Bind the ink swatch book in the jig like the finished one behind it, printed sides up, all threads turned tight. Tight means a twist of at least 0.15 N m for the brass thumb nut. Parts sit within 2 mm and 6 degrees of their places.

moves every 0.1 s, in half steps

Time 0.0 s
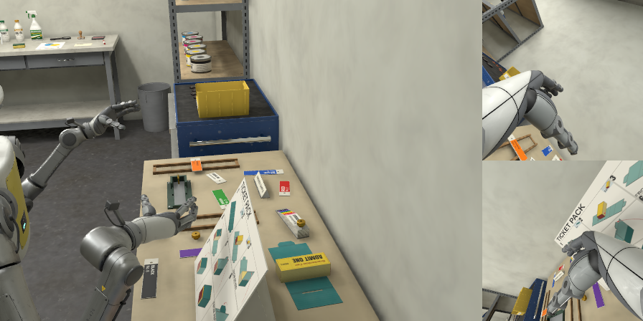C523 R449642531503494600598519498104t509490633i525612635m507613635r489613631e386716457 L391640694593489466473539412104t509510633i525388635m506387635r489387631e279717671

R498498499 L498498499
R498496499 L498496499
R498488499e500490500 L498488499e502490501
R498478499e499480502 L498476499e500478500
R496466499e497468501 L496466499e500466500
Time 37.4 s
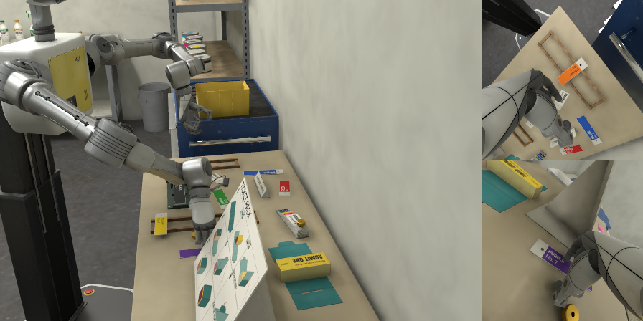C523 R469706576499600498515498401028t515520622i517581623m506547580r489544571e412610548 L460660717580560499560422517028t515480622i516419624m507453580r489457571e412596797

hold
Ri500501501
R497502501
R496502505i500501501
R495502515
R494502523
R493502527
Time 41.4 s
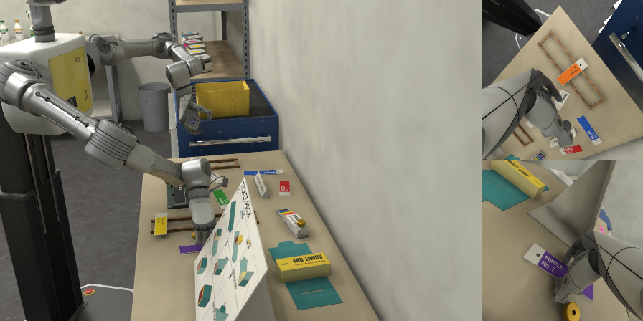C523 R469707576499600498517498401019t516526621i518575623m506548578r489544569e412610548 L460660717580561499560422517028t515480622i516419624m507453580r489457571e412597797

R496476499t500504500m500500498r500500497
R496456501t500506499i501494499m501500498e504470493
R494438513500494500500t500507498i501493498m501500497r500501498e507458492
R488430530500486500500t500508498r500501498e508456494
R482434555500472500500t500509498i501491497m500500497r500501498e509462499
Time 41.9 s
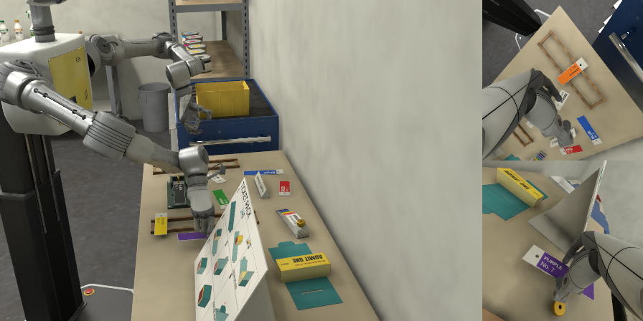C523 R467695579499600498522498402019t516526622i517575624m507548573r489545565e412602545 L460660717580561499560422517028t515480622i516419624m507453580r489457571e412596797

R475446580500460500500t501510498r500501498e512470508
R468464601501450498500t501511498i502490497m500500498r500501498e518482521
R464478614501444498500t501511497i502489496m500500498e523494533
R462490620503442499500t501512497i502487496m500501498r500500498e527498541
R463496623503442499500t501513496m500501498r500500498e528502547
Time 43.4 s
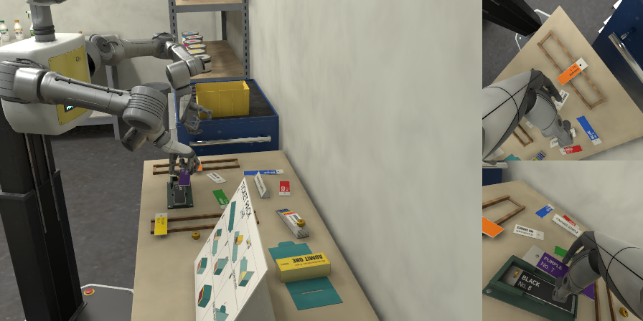C523 R442687665502600503600498509019t516526622i517575624m507549568r488547561e429598581 L460660717580560499560422517028t515480622i516419624m507453580r489457571e412597796

R494498519503490499500t501511497i502489496
R498498506
hold
Rt501511497
R497500497t501510497
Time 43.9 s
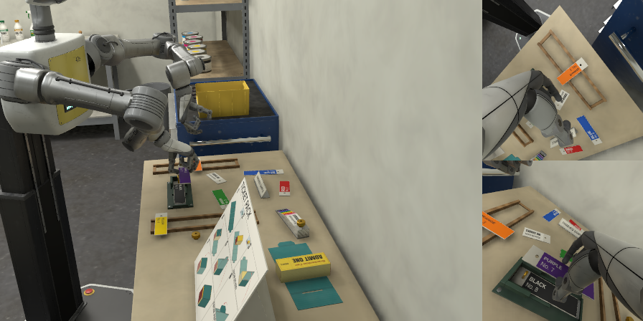C523 R442687667502600504599498514019t516526622i518575624m507549568r488547561e429599583 L460660717580560499560422517028t515480622i516419624m507453580r489457571e412597796

R492504497t501510498
R487510496502500501500t501510498
R479520495t501510497
R473526493
R475526494502502501500e496522501
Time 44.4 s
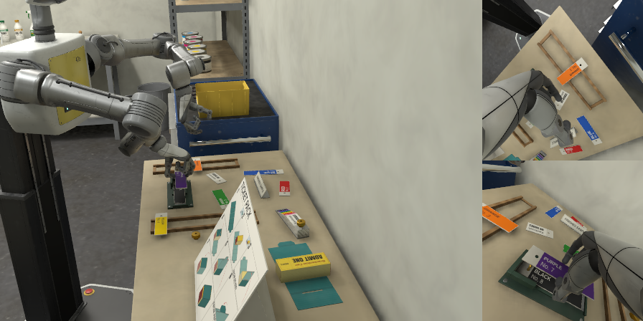C523 R438691667501600505599498514019t516526622i518575624m507549568r488547561e428603582 L460660717580561499560422517028t515480622i516419624m507453580r489457571e412597796

R483520494
R492514497
R496510499t501511497
R496506499
R496504499
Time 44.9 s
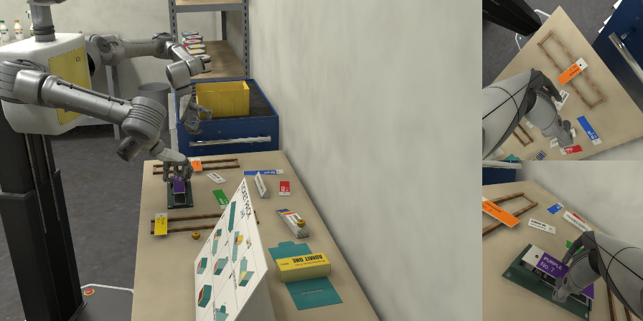C523 R436695666501600505599498513019t516526622i518575624m507549568r488547561e427606582 L460660717580561499560422517028t515480622i516419624m507453580r489457571e412597796

hold
hold
hold
R499504497
R499512497
R498522499
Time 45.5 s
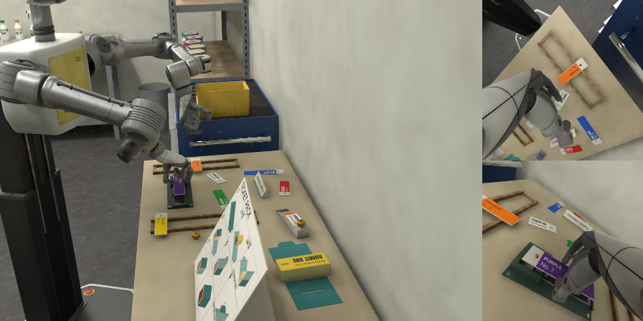C523 R436696666501600505599498513019t516526622i518575624m507549568r488547561e427608582 L460660717580560499560422517028t515480622i516419624m507453580r489457571e412597796

R498528499
R498526499494500498500e500512519
R498518499491498497500
R497508501490498499500
R496504501492500499500
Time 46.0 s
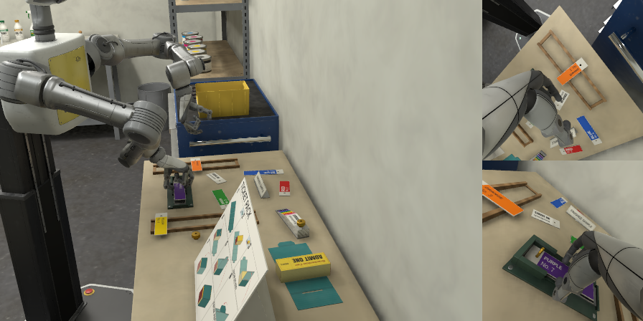C523 R436702666502600500599498514019t516526622i518575624m507549568r488547561e427610586 L460660717580561499560422517028t515480622i516419624m507453580r489457571e412596796

hold
R498500499496500499500
R499498497498500499500
hold
Rt501508498i501492497
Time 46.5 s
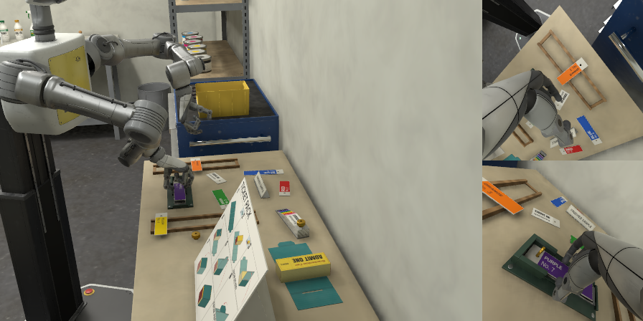C523 R436702666502600497599498514019t516526622i518575624m507549568r488547561e427610588 L460660717580560499560422517028t515480622i516419624m507453580r489457571e412597796

R498500499t500503499i500497499
Rt500499500i500501500
hold
Rt500498500i500502500
R496492499t499497500i499503500m500499503r500499503
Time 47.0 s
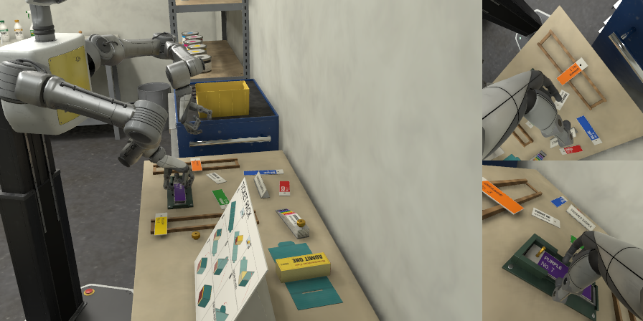C523 R436703666502600497599498514021t515525622i518576624m507549568r488547561e427610588 L460660717580560499560422517028t515480622i516419624m507453580r489457571e412597796

R496482499t499494500i499506500m500499506r500499506
R497462497t499496500m500500506
R497446491502500501500i500503499m500500507r501499506e508460488
R495438471m499500506r501498504e506450468
R492438449r501498504e501446446
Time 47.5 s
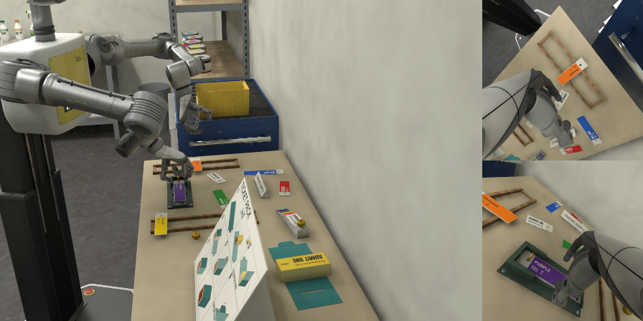C523 R436691663502600498599498514028t515521622i517581623m507547578r489544569e428603584 L460660717580560499560422517028t515480622i516419624m507453580r489457571e412597796

R489446418m500500502r500499502e491448421
R487456394e479450400
R485464381e466452387
R482468376m500500501e455450384
R482466376500500500500e443446382
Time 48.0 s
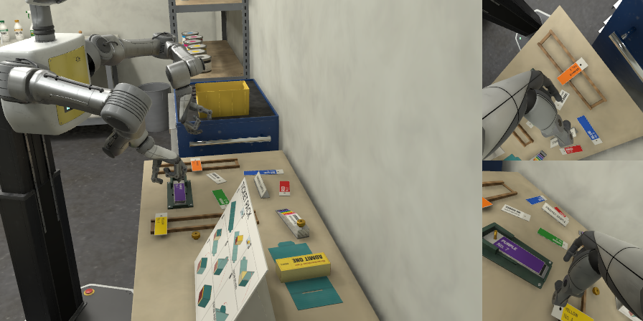C523 R433680635502600499599498514028t515520622i517582623m507547580r489543571e422590558 L460660717580560499560422517028t515480622i516419624m507453580r489457571e412596796

R484466377e430446382
R484466377e417442384
R484466379e405440392
R484466379e391440396
R482468376e366460396
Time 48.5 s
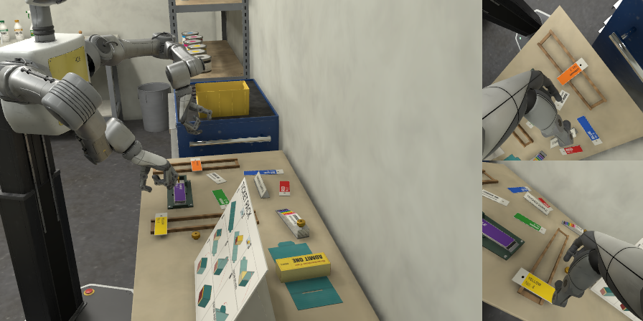C523 R429672603503600499599498514028t515520622i517582623m507547580r489543571e399576528 L460660717580561499560422517028t515480622i516419624m507453580r489457571e412597797

R485466375
R482468376
R484466379e349460441
R484466379
R486468386
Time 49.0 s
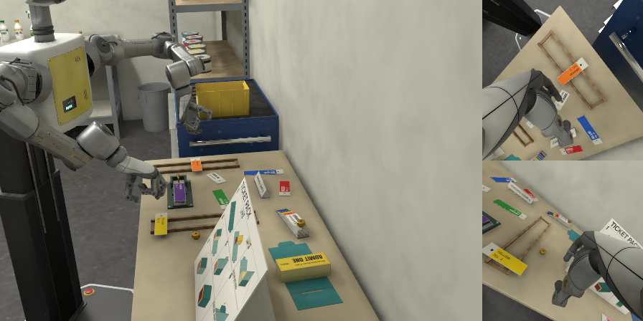C523 R426663571502600499599498514028t515520622i517582623m507547580r489543571e359565509 L460660716580560499560422517028t515480622i516419624m507453580r489457571e412596797

R486470396e385472485
R490476423e420484494
R494484449e450494498
R497492478
R498498493
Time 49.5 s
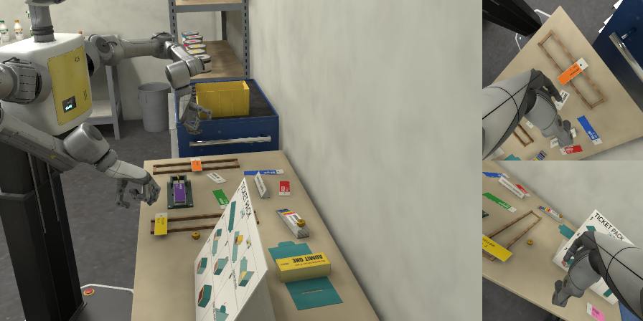C523 R424659556502600499599498514028t515520622i517582623m507547580r489543571e339561507 L460660716580560499560422517028t515480622i516419624m507453580r489457571e412597796

hold
hold
hold
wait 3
R499498502
hold
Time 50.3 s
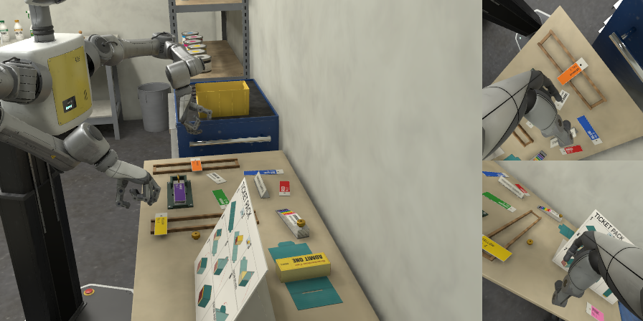C523 R424659556502600498599498514028t515520622i517582623m507547580r489543571e339561507 L460660716580560499560422517028t515480622i516419624m507453580r489457571e412597796

hold
hold
Le504490499
Le511466497
R497500501 Le516450495
